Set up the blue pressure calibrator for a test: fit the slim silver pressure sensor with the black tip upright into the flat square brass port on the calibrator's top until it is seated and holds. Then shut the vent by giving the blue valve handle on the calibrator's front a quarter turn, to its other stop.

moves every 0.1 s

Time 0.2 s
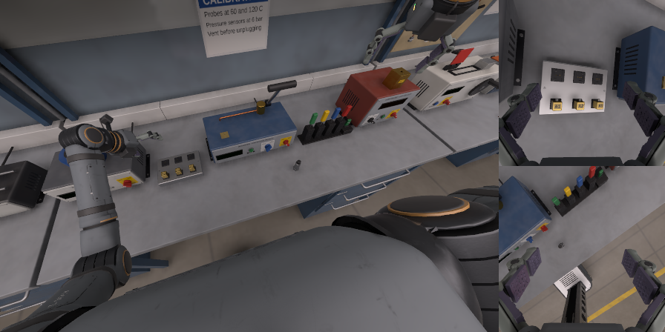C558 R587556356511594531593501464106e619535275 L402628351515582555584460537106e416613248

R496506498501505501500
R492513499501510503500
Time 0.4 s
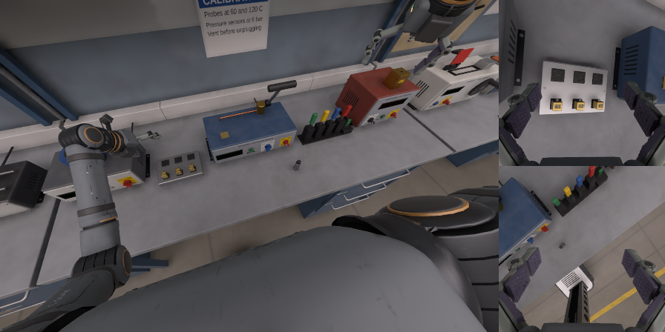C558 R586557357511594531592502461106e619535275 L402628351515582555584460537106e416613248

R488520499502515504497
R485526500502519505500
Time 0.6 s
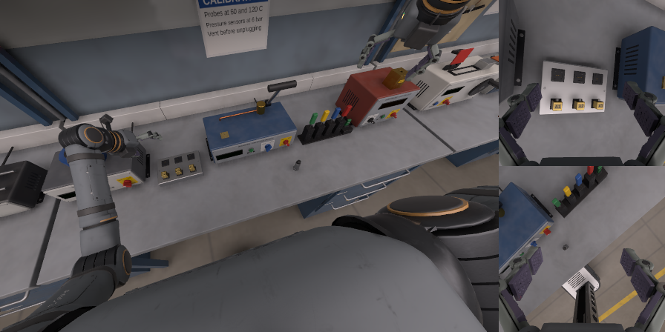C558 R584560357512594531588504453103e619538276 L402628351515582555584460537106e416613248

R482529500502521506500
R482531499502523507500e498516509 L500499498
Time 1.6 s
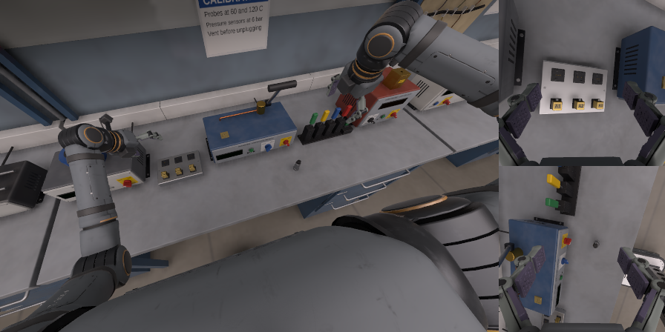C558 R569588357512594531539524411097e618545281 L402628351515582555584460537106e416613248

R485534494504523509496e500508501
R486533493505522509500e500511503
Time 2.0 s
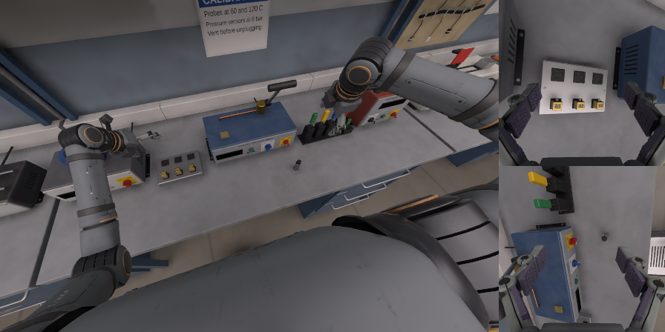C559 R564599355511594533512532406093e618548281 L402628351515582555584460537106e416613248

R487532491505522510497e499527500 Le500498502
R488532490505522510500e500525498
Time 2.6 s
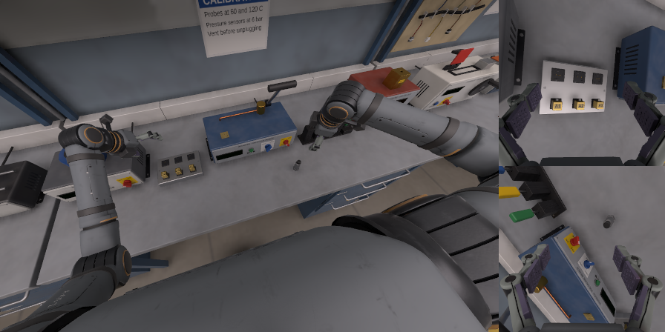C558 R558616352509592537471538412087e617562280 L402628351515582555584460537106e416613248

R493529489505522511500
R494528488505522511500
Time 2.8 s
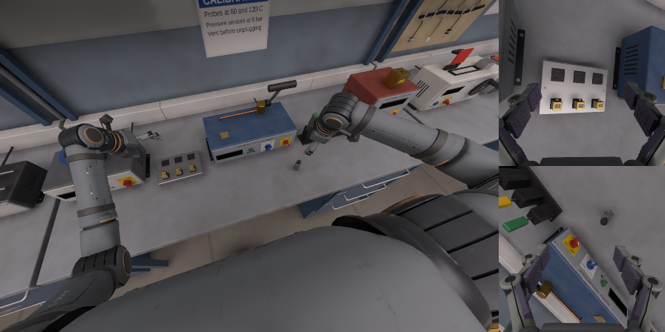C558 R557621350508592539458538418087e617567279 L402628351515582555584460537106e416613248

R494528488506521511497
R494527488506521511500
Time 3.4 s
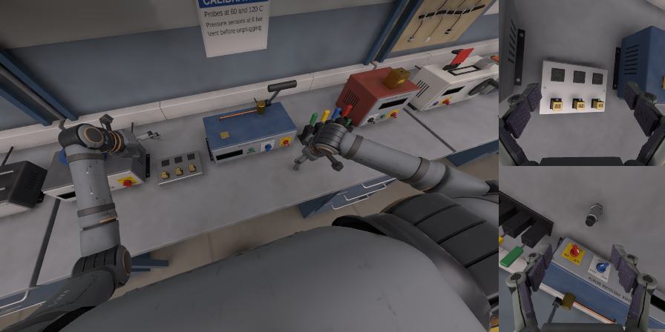C558 R555635346505589546425534443081e617576271 L402628351515582555584460537106e416613248

R498522490506520512500
R499521491506520512500
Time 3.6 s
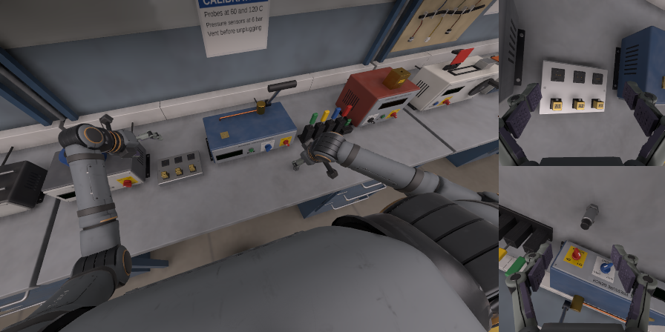C558 R554639344505588548417530454081e616581267 L402628351515582555584460537106e416613248

R500520491507520513497
R501518492507520513500
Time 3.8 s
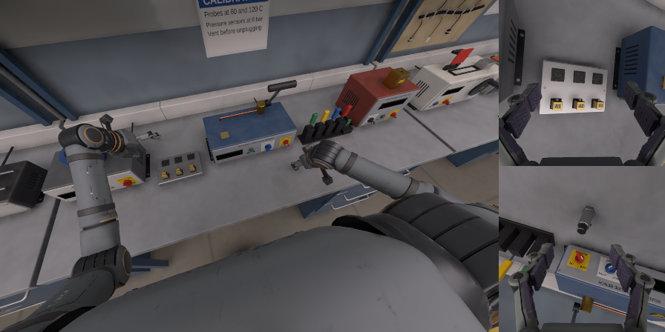C558 R554642343504586551410525465078e614585263 L402628351515582555584460537106e416613248

R501516493507520513500
R501514495507520513500
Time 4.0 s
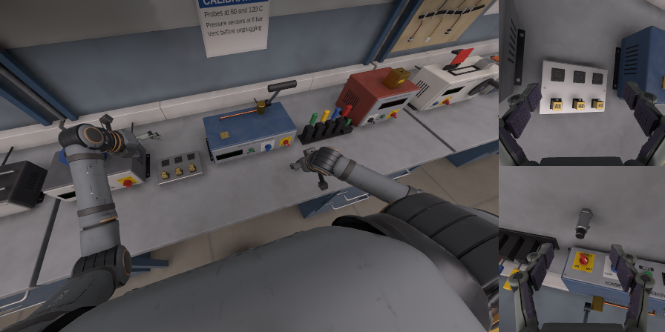C558 R554645342504584554405519477078e614587259 L402628351515582555584460537106e416613248

R501513496507520513500
R502511498507519513500
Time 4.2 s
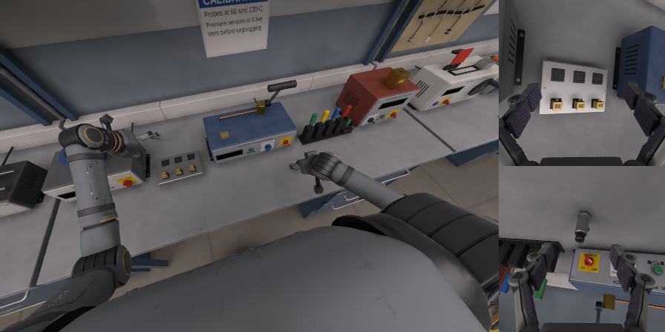C558 R555647342504582557402513488078e612591255 L402628351515582555584460537106e416613248

R502510499507517512497
R502508499506514510500
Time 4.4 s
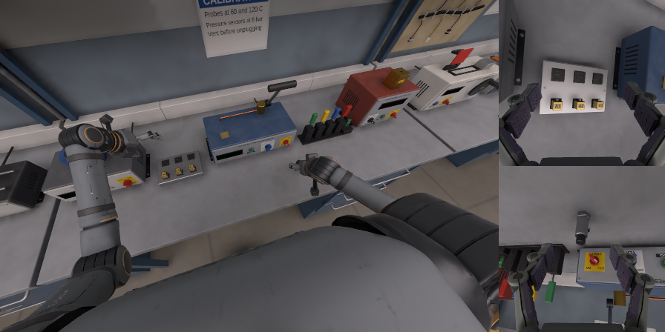C558 R555648342504581559400508496078e610593252 L402628351515582555584460537106e416613248

R501505499504511508500
R501502499503507505500
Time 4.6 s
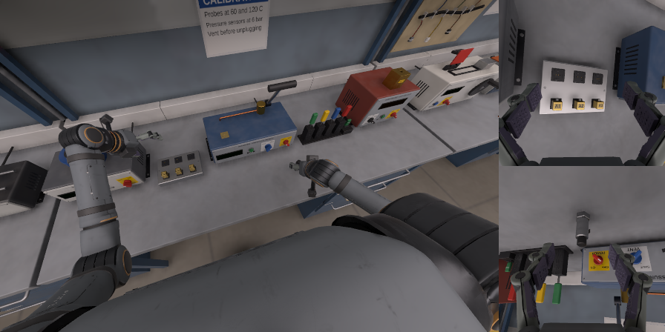C558 R555650342504579561400502505075e609595249 L402628351515582555584460537106e416613248

hold
hold
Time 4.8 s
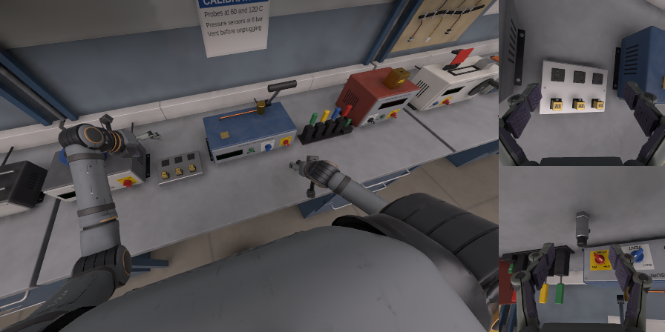C558 R555650342504579562400500506075e608596248 L402628351515582555584460537106e416613248

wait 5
R500499498
R500498498
hold
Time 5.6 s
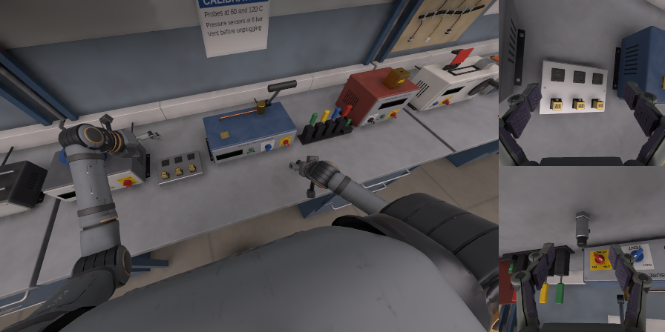C558 R555650342504578562400500506075e608596248 L402628351515582555584460537106e416613248

hold
hold
R501505503500500500496
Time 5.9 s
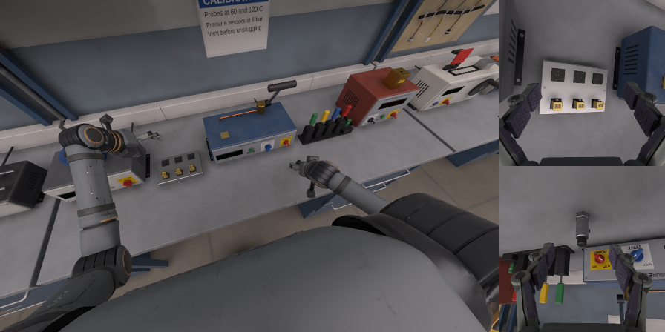C558 R555650342504578562400500506075e608595248 L402628351515582555584460537106e416613248

R501512508500500500486
R502521515
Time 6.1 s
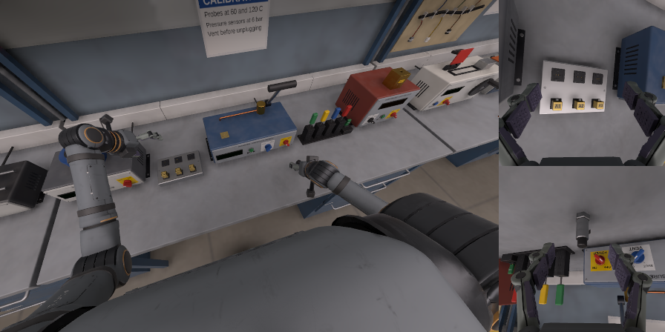C558 R555652343504579562400500506072e606598247 L402628351515582555584460537106e416613248

R501528520500500500479
R501531522
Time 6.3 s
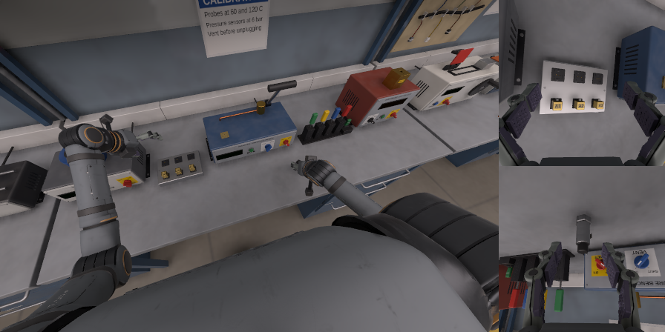C558 R556656347504579562400500507051e601604246 L402628351515582555584460537106e416613248

R500530522500500500495
R501525519
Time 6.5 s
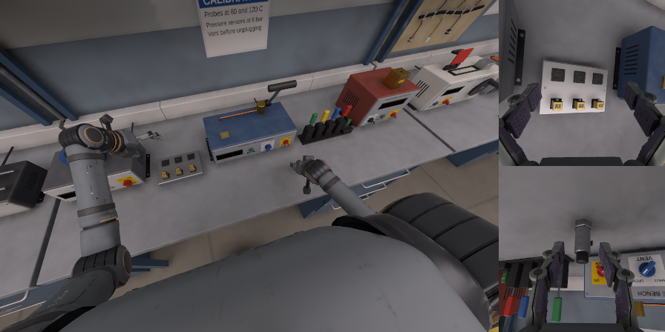C558 R556661350504579561400500507046e595609245 L402628351515582555584460537106e416613248

R501519514
R501511508
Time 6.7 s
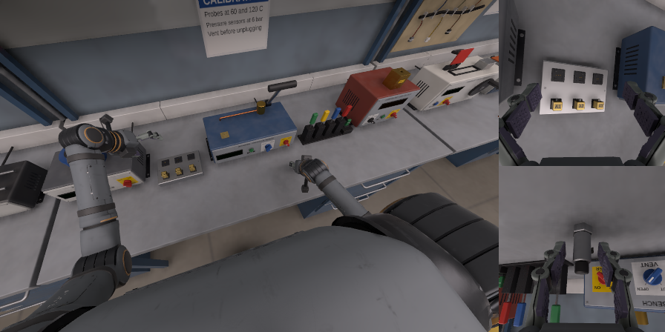C558 R556665353504579561400500507046e591612246 L402628351515582555584460537106e416613248

hold
hold
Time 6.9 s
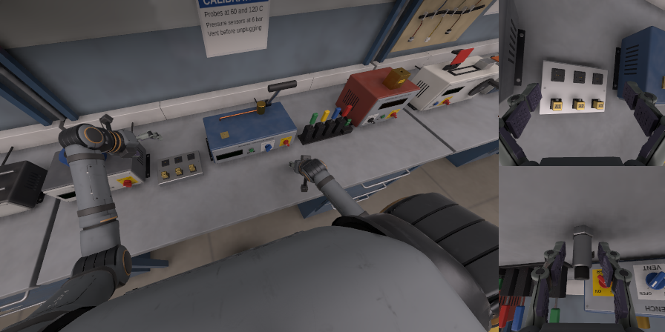C558 R556666354504579561400500507046e589613246 L402628351515582555584460537106e416613248

R500499499500500500460
R500499499500500500460
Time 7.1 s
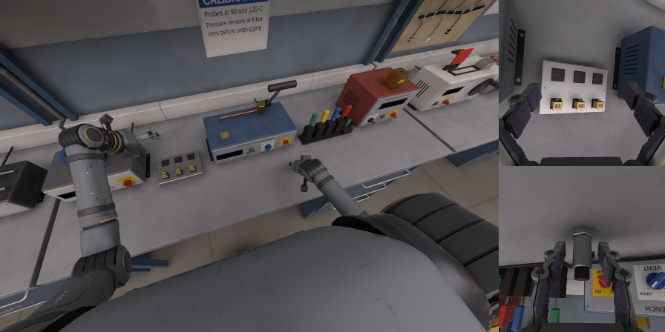C558 R556666354504579562400500507046e589613246 L402628351515582555584460537106e416613248

R500499499500500500460
R500499499501500500460
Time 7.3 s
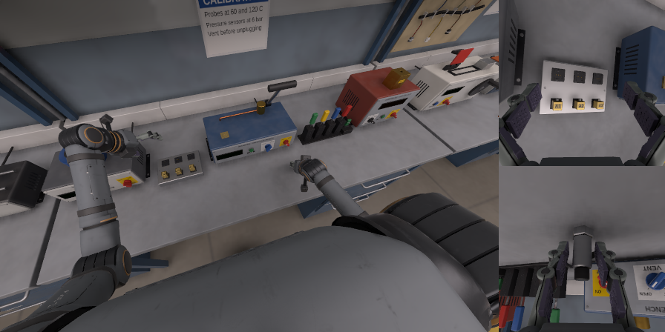C558 R556666354504579561400500507037e589613246 L402628351515582555584460537106e416613248

R500499499501500500469
L500499499
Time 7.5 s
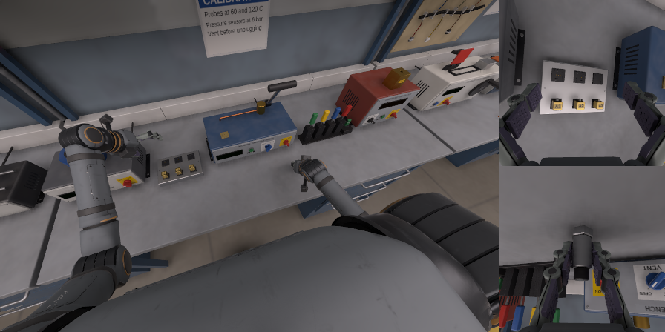C558 R556666354504578562400500507025e589613246 L402628351515582555584460537106e416613248

hold
hold
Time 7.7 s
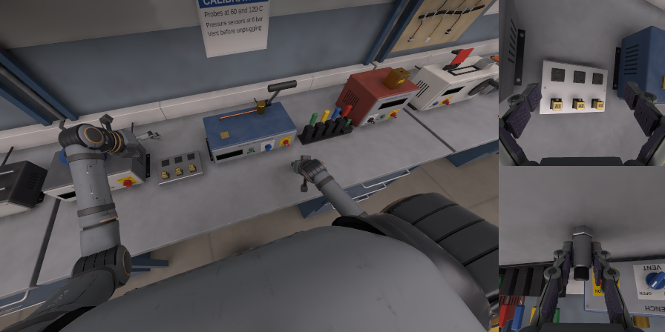C558 R556666354504578562400500507025e589613246 L402628351515582555584460537106e416613248

hold
hold
R500490499
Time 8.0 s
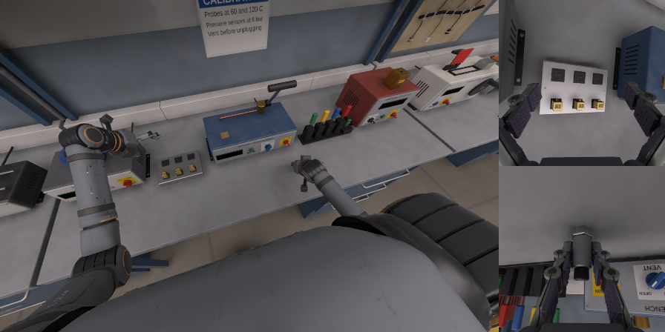C558 R556666354504578562400500507025e589613246 L402628351515582555584460537106e416613248

R499481499500499500500
R493469501500495500500
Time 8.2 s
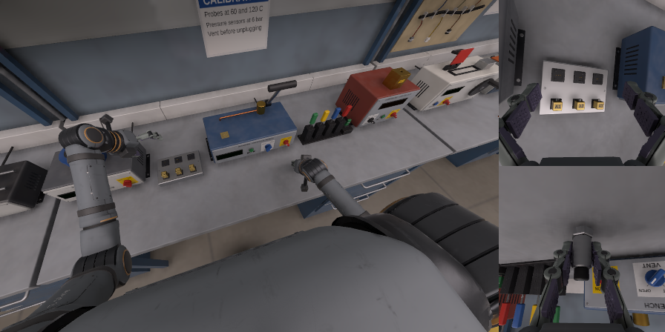C558 R556665354504578562400500507025e591612247 L402628351515582555584460537106e416613248

R485462503499490500500
R472458507499485500500
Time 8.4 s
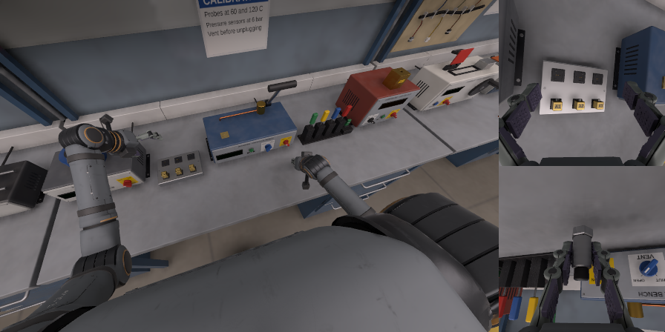C558 R554659355502578562400500502025e594610249 L402628351515582555584460537106e416613248

R460457511500481500500
R451458513500479500500
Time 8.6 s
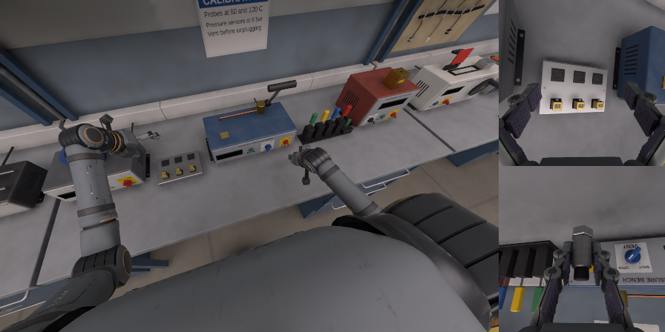C558 R548652356496579561400501492025e594610252 L402628351515582555584460537106e416613248

R446460514501479500500
R444462514500479501500
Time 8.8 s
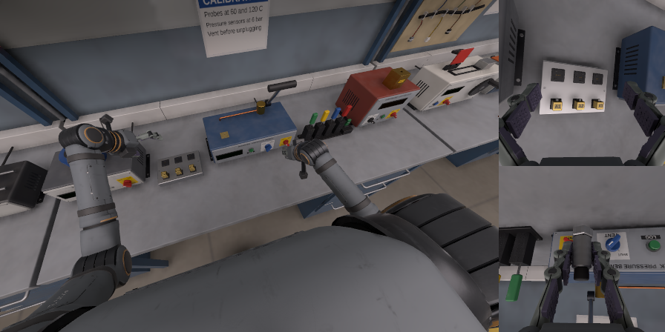C558 R542647358490579561401501483025e588614256 L402628351515582555584460537106e416613248

R443464515501479501500
R441466515500479501500
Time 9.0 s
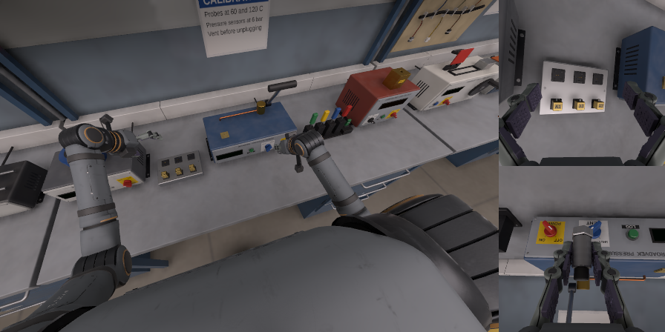C558 R531640362481579559405500469025e579618260 L402628351515582555584460537106e416613248

R440469516500479501500
R439473517500479500500
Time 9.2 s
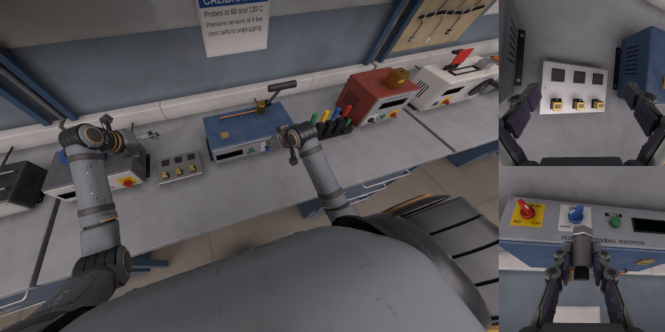C558 R521635364474579556409500458025e567622264 L402628351515582555584460537106e416613248

R438477518501479500500
R437481518501479501500
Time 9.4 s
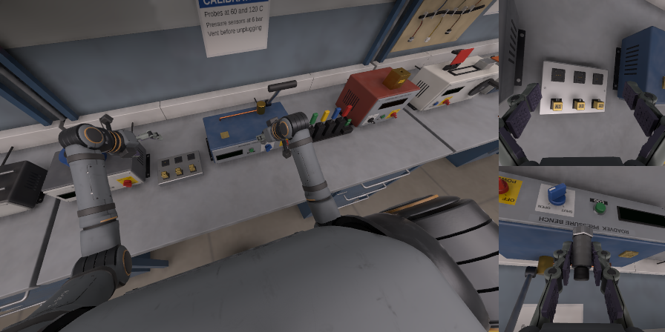C558 R511631368468579552415500448025e555622269 L402628351515582555584460537106e416613248

R436486518500479501500
R435490518500479501500
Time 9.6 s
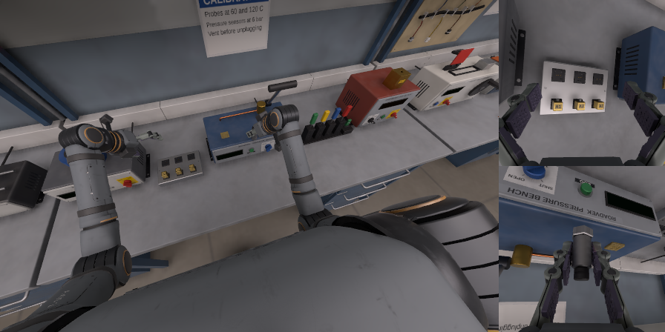C559 R501628371462579548422500438025e545621274 L402628351515582555584460537106e417613248

R436494518500480500500
R440496517501482500500
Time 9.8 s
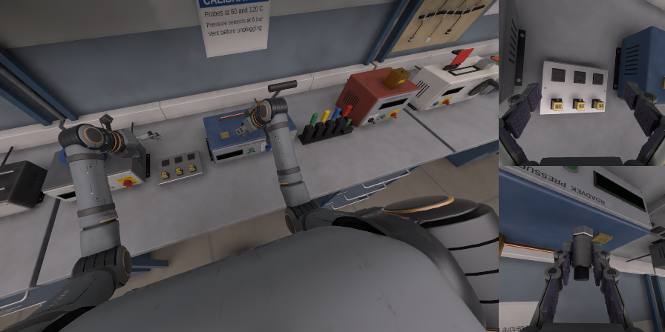C559 R490627374456579543429500429025e536618279 L402628351515582555584460537106e417613248

R447498515501484500500
R458499511501488501500
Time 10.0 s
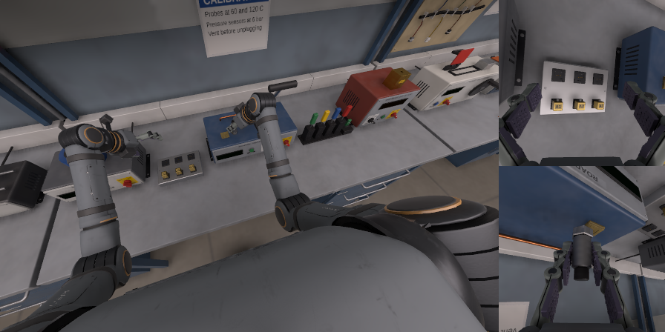C559 R480627377453579539437500422025e530615283 L402628351515582555584460537106e417613247

R471499507500491501500
R485500504
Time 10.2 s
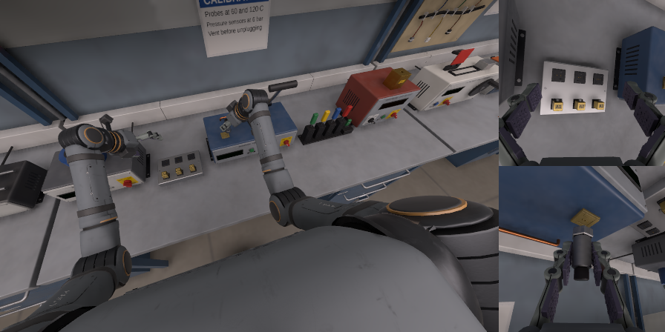C559 R474627378450579536442500419025e527612286 L402628351515582555584460537106e417613247

R494500501
hold
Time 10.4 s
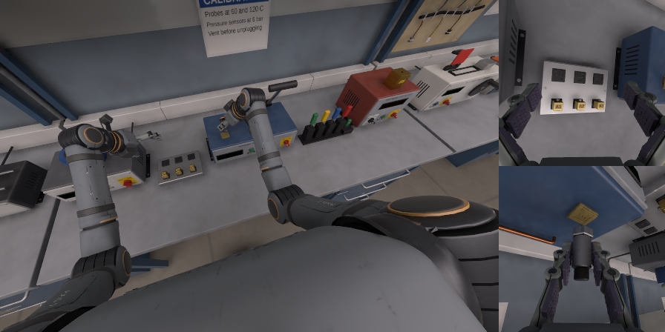C559 R473627379449579535443500418025e526612287 L402628351515582555584460537106e417613247

hold
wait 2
R502499499
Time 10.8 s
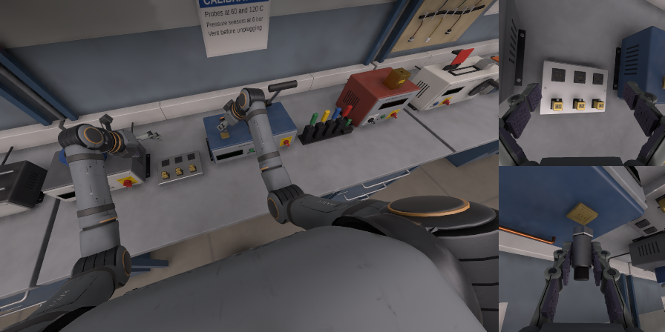C559 R472627379449579535443500418025e526612287 L402628351515582555584460537106e417613247

R503499500
hold
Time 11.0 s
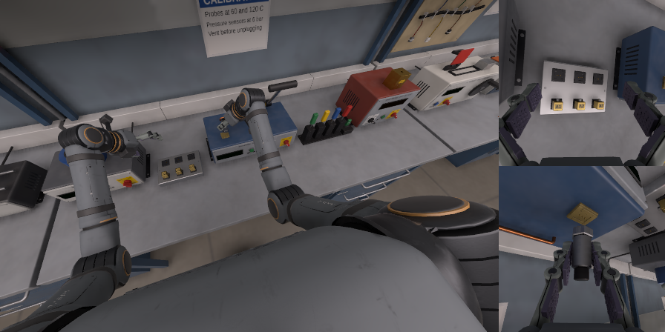C559 R472627379449579535443500418025e526612287 L402628351515582555584460537106e417613247

hold
R502499499
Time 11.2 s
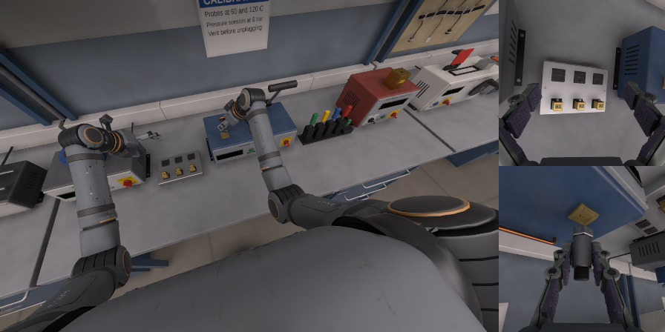C559 R473627379449579535443500418025e526612287 L402628351515582555584460537106e417613247

hold
hold
R497505501
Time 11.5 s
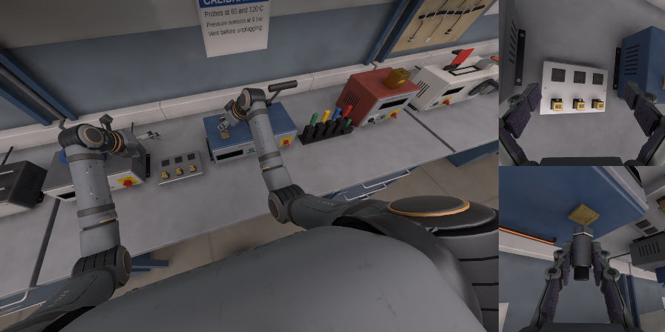C559 R473627379449579535443500418025e526612287 L402628351515582555584460537106e417613247

R493511502
R493516502
